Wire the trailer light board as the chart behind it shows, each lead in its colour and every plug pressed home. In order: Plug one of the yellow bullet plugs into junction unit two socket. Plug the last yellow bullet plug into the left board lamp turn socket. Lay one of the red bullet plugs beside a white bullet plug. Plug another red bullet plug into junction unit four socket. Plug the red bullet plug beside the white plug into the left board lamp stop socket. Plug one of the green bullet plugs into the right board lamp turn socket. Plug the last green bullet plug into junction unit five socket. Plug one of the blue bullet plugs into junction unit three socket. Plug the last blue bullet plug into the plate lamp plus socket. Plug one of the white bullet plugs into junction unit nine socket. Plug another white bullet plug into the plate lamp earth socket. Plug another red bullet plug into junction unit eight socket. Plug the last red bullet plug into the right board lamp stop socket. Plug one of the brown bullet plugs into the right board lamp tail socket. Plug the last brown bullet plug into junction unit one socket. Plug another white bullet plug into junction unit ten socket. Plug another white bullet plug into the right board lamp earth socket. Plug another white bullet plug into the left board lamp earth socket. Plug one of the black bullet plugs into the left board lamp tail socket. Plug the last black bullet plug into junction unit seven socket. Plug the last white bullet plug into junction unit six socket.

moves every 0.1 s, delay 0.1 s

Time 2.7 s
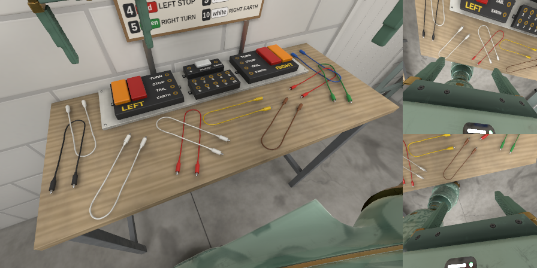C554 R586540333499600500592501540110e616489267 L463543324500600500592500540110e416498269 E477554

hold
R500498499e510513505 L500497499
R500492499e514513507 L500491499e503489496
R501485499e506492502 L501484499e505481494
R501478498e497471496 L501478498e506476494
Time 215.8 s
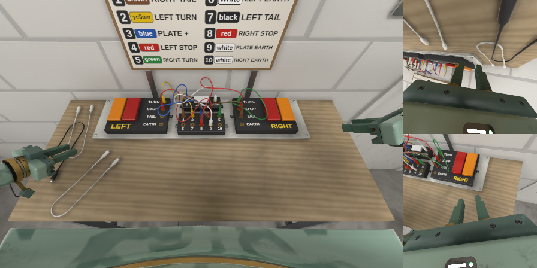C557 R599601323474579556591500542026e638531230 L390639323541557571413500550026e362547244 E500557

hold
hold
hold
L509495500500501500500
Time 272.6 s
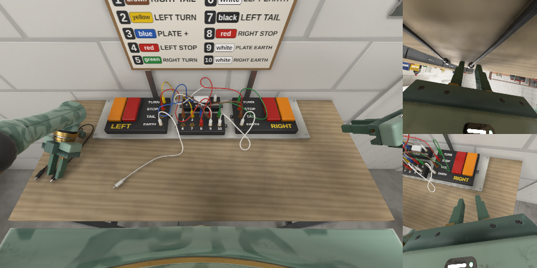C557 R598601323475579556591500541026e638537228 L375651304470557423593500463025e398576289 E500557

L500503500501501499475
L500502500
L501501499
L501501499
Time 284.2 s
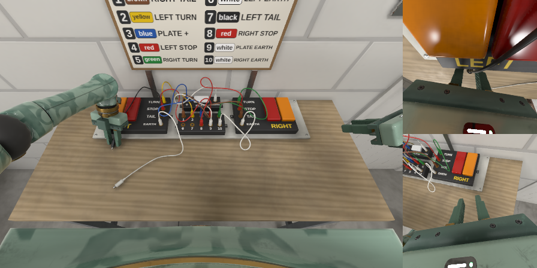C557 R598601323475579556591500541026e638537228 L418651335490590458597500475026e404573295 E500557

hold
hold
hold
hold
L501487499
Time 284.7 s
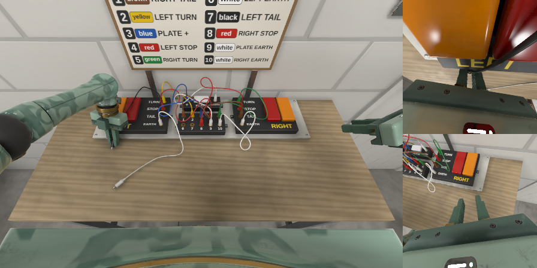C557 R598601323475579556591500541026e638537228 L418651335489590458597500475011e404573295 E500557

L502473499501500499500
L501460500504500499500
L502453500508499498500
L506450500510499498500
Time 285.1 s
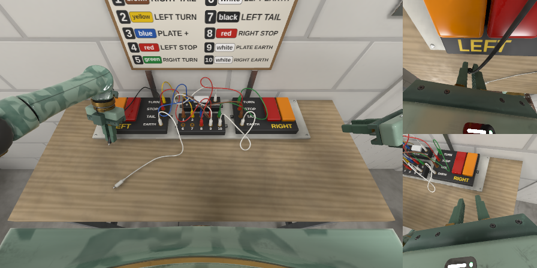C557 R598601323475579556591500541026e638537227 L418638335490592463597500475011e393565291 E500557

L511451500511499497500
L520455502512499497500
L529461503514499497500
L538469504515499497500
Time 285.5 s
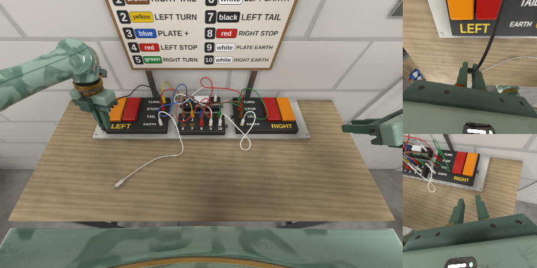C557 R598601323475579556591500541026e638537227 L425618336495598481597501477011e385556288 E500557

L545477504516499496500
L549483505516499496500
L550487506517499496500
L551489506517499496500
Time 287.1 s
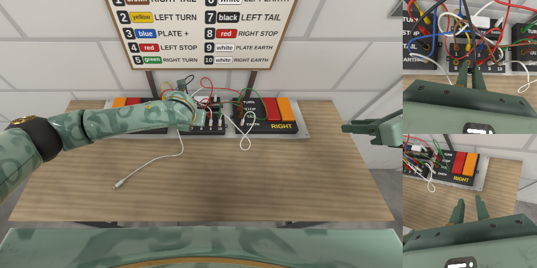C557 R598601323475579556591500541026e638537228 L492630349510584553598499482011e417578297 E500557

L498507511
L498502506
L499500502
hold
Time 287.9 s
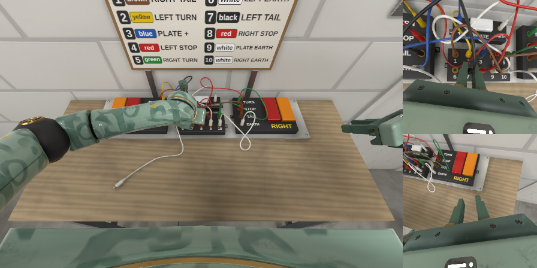C557 R598601323475579556591500541026e638537228 L492634354510584553598500482011e419579297 E500557

hold
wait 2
L500503499
L500505499
L500506499
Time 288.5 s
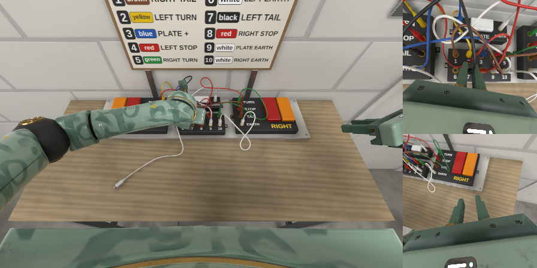C557 R598601323475579556591500541026e638537228 L492635353510584553598500482011e420580297 E500557

L500508499
L500510500
L498512500
L498512500e501502499
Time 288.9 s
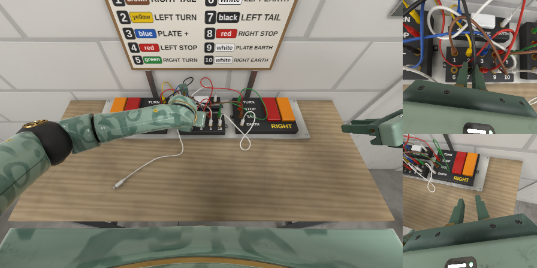C557 R598601323475579556591500541026e638537228 L492638353510584553598499482011e420581296 E500557

L498514500e502502500
L498512500
hold
hold
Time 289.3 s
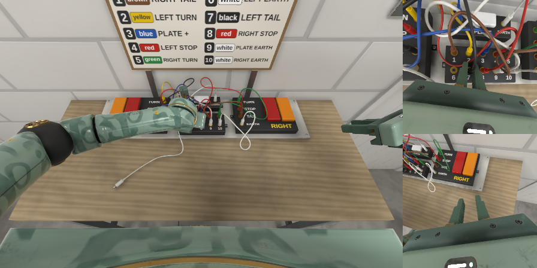C557 R598601323475579556591500541026e638537228 L492640354511584554598499482011e420581297 E500557

L498505500
L498499500
L498497500
hold
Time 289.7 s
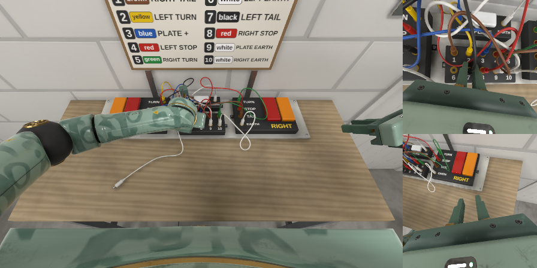C558 R598601323475579556591500541026e638537227 L492639353510584553598499482011e420580296 E500557

hold
L499497500501500501515
hold
L499498499
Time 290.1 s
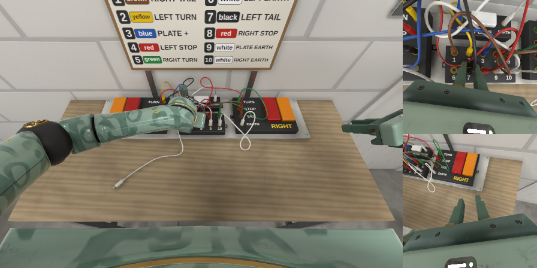C557 R598601323475579556591500541026e638537227 L492639353510584553598500482026e420580296 E500557

hold
hold
L500500500
hold
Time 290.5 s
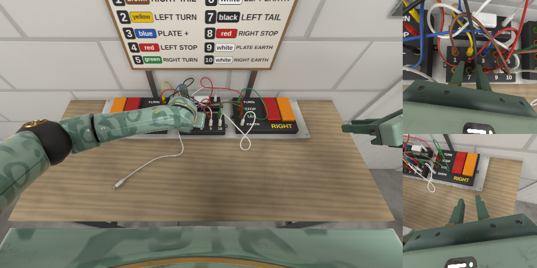C557 R598601323475579556591500541026e638537227 L492639353510584553598500482026e420580296 E500557

hold
L499488494
L498474487
L494465480497501501500e486487504
L490462475494502503500e485482506
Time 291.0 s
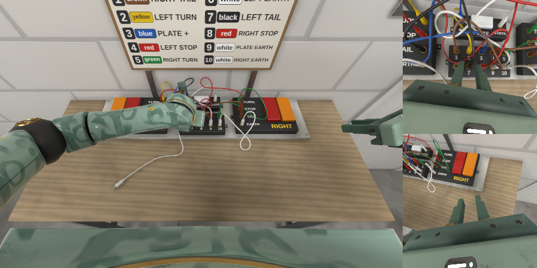C557 R598601323475579556591500541026e638537228 L491629348510585552598500481026e416577297 E500557

L486468473490503505500
L482478472486504507500
L479487474484505508500
L478493476483505508500
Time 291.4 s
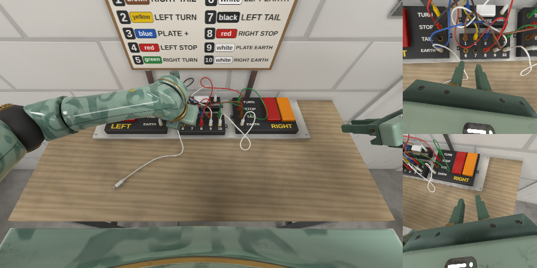C557 R598601323475579556591500541026e638537228 L483619337504594535597505475026e410570299 E500557

L477498477483505508500
L477501479483505508500
L477503480483505509500
L478505481484505509500
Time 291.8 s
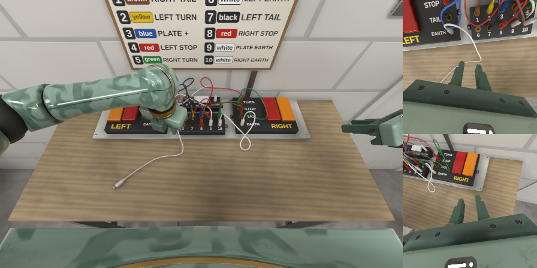C557 R598601323475579556591500541026e638537228 L473619327494599511593510465026e407564300 E500557

L478506482484505508500
L478505483483505508500
L479505483483505508500
L479505483484505508500
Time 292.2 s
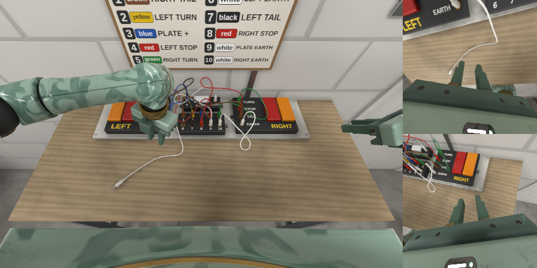C557 R598601323475579556591500541026e638537228 L463622320482598488589511455026e406561301 E500557

L479504483484505508500
L479504483484505508500
L478505483484506508500
L478505484485505508500
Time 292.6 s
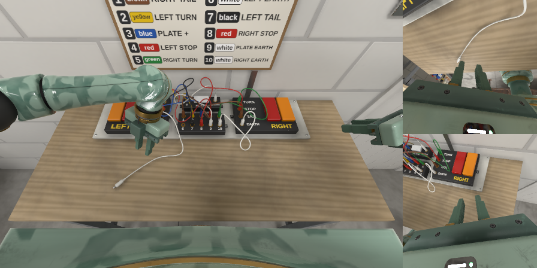C557 R598601323475579556591500541026e638537228 L454624312468589467583509445026e406558302 E500557

L478505483485505508500
L477507483484505508500
L476509483484505508500e504506500
L476512483485505508500e506506501
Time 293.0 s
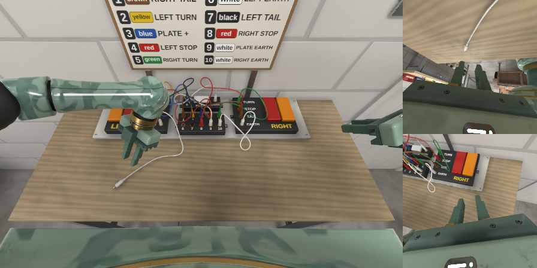C557 R598601323475579556591500541026e638537227 L443627305455574450578505437026e407559302 E500557

L477518483485505508500e510506502
L479522485487505507500
L486521490491503505500
L493518495496501502500
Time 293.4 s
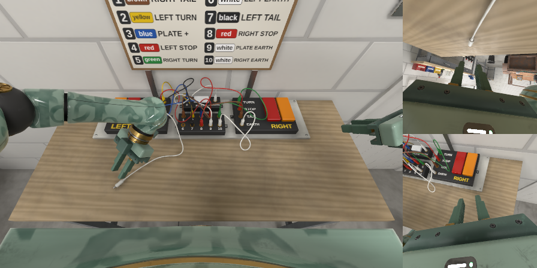C557 R598601323475579556591500541026e638537228 L435636298445558440573500432026e411564302 E500557

L497511498
L499504499500501500500
L500501500
hold
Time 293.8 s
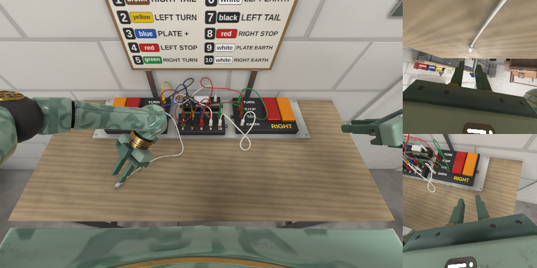C557 R598601323475579556591500541026e638537228 L434639298444557440573500431026e412566302 E500557

hold
hold
L495509498
L490519497500501500500
L491523497500502500500
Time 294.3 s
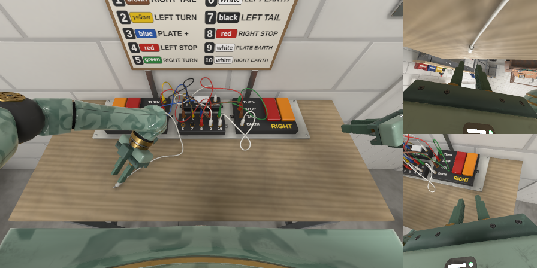C557 R598601323475579556591500541026e638537228 L432642298444557440573500431026e412570300 E500557

L495521498
L499515499
L500510499
L500505499
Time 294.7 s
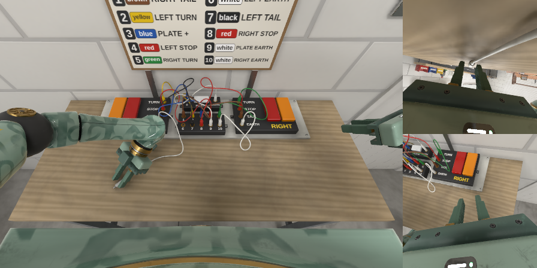C557 R598601323475579556591500541026e638537228 L431650297443557441572499430026e414575298 E500557

hold
hold
L499502500500500499474
L499501500
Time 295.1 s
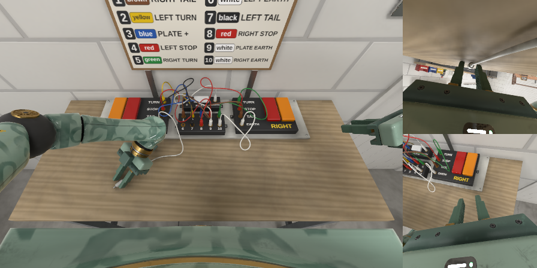C557 R598601323475579556591500541026e638537228 L431651297442557441572500430026e414575298 E500557

hold
hold
hold
hold
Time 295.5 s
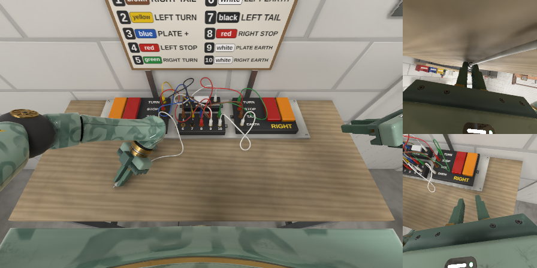C557 R598601323475579556591500541026e638537228 L430651297443557441572500430011e414575298 E500557

L502488500501500499500
L504474502502500498500e488483505
L506468505507498496500
L509467507512496493500
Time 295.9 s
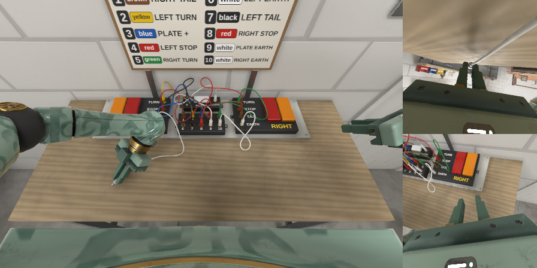C557 R598601323475579556591500541026e638537227 L432643298444560443572500430011e411571299 E500557

L512471509514495492500
L514477511515495492500
L516482512515495491500
L518486513515495491500
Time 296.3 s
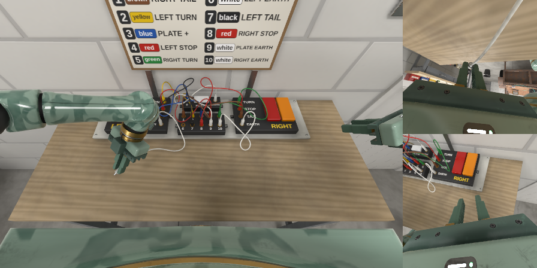C557 R598601323475579556591500541026e638537228 L437632303456578456577507436011e402561299 E500557

L518490514515495491500
L518492515515496491500
L519494515515496491500e494505494
L519496515515495492500e495508494
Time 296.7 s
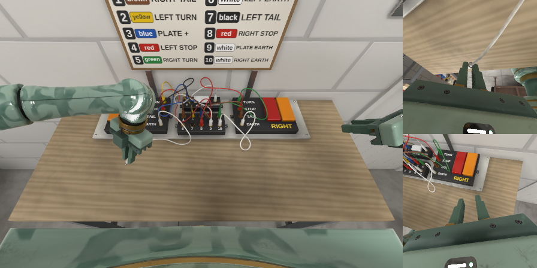C557 R598601323475579556591500541026e638537228 L447627310473593475583509445011e396560296 E500557

L519498515515495492500
L519498515516496491500
L519498516516496491500
L519498515515496491500
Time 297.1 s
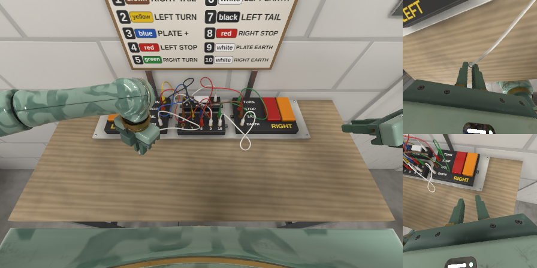C557 R598601323475579556591500541026e638537227 L456626317486599496588510453011e395563294 E500557

L519498516515496491500
L519497516516495491500
L520497516516495491500
L521497517515496491500
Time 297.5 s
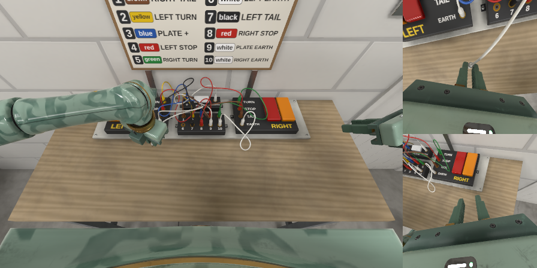C557 R598601323475579556591500541026e638537227 L464625324499598519592508462011e395567292 E500557

L522498518515496491500
L522499520516496491500
L523500521516496491500
L524503524515496492500
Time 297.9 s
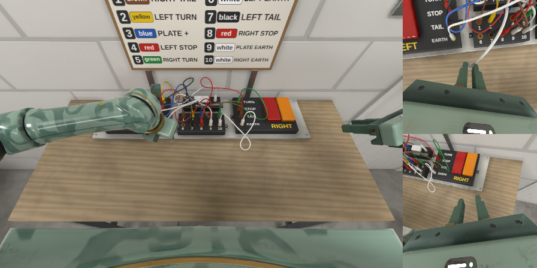C557 R598601323475579556591500541026e638537227 L473624332509592539595504468011e397571291 E500557

L521512527512497493500
L516520528509497495500
L509522526
L504518522502500499500
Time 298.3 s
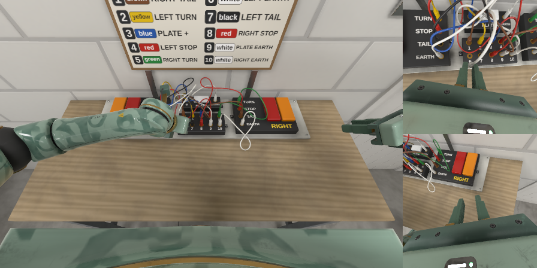C557 R598601323475579556591500541026e638537227 L482631345515583553597500474011e405579291 E500557

L502511517
L501505511
L501501506
L500500503
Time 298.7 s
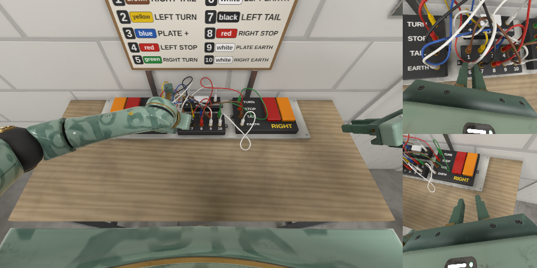C557 R598601323475579556591500541026e638537227 L483634351515583554596499473011e408579292 E500557

hold
hold
hold
L501503500
L501506500
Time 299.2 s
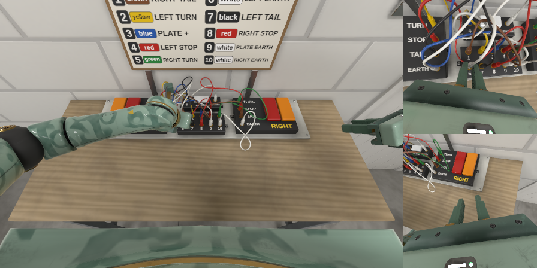C557 R598601323475579556591500541026e638537227 L483635351515583554596499473011e408580292 E500557

L500507500
L500507500
L500509499
L500512499
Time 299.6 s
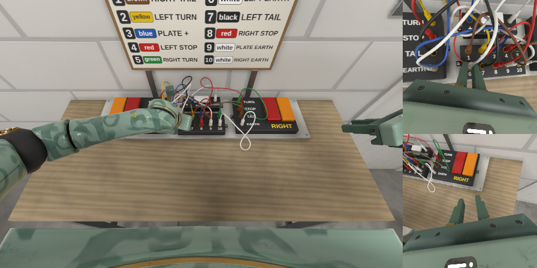C557 R598601323475579556591500541026e638537228 L483637351515583554596500473011e409581292 E500557

L499516500
L498516500
L498515500
hold
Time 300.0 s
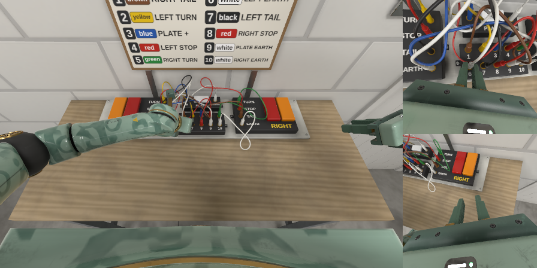C557 R598601323475579556591500541026e638537228 L483640352516581556596499473011e409582291 E500557

hold
hold
L499505500
L499499500e501494505
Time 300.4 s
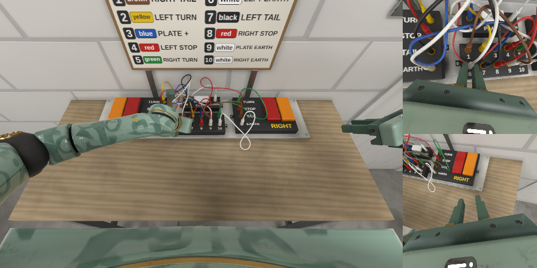C557 R598601323475579556591500541026e638537228 L483640352516582556596499473011e409582291 E500557

L499497500
hold
hold
hold
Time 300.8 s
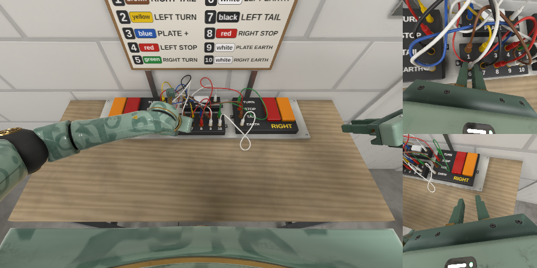C557 R598601323475579556591500541026e638537227 L483640351516583554596499473011e409581292 E500557

L499497500500500501515
hold
hold
hold
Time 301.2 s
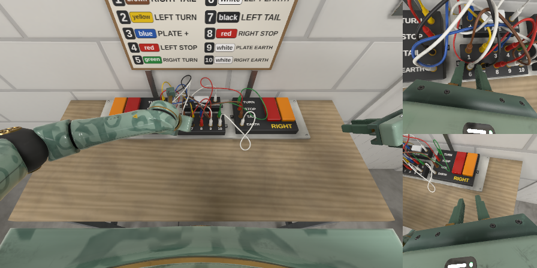C557 R598601323475579556591500541026e638537228 L483639351515583554596500473026e409580292 E500557

hold
hold
L498488493
L496475487
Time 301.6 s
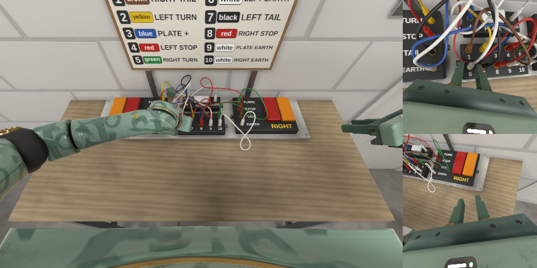C558 R598601323475579556591500541026e638537227 L483637350515583554596500473026e408580292 E500557

L492464482
L487458478501501500500
L479460478
L470464480501502499500
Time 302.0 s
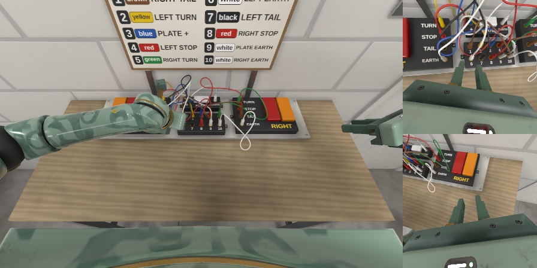C557 R598601323475579556591500541026e638537228 L477620341516582554596500472026e398574290 E500557

L462471482501503499500
L455478484501503500500e457473474
L452485487500503500500
L450489489500503500500
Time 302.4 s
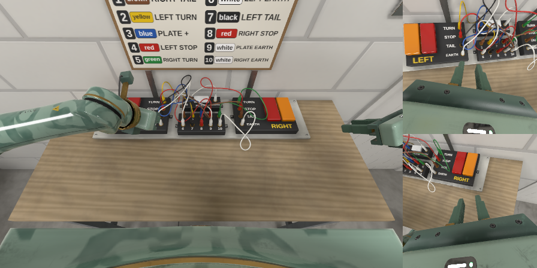C557 R598601323475579556591500541026e638537227 L458610334519581555595499468026e380563278 E500557

L450491490501503500500
L449491490502504500500
L449491490501504499500
L450492490501503499500
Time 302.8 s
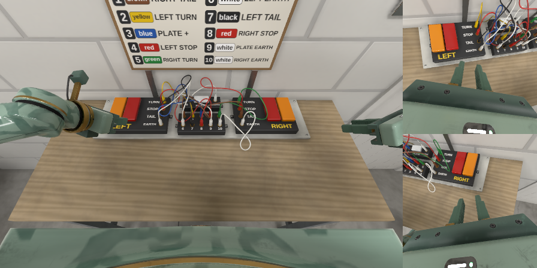C557 R598601323475579556591500541026e638537227 L438607331522580555593500463026e368554262 E500557

L450492491501503500500
L449491490501503500500
L452492490501503500500
L454492491501503500500
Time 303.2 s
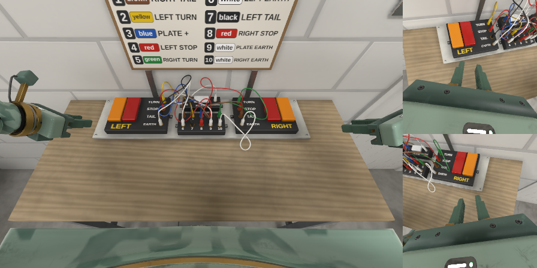C557 R598601323475579556591500541026e638537228 L413603326525579556591500459026e361536238 E500557

L465494494
L477496496500501500500
L488498498
hold
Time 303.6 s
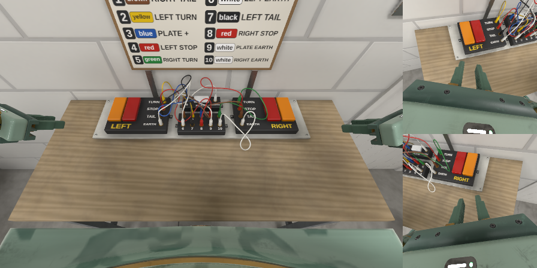C557 R598601323475579556591500541026e638537227 L402601324527579556590500457026e361531231 E500557

hold
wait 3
L501500500
hold
hold
